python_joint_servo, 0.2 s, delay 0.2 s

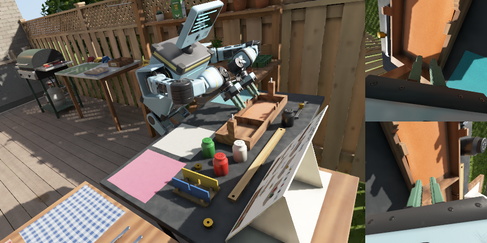R joints 128 28 -96 122 56 -88 6, 516 -75 874, 58 0 -81, 81 0 58, 18. L joints 127 33 -94 124 56 -88 3, 516 103 872, 57 1 -82, -82 0 -57, 18. Torso joints 314. Base. Camera 1027 -1084 1425, -61 64 -47, 77 61 -17
right.servo_j([2.233, 0.489, -1.668, 2.135, 0.983, -1.540, 0.110])
right.gripper.move(0.018)
left.servo_j([2.209, 0.574, -1.649, 2.170, 0.979, -1.539, 0.056])
left.gripper.move(0.018)
torso.move(0.314)
base.move(0.000, 0.000, 0.000)

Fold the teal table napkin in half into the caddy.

right.servo_j([2.256, 0.490, -1.639, 2.167, 1.023, -1.575, 0.123])
left.servo_j([2.234, 0.577, -1.619, 2.203, 1.022, -1.574, 0.069])
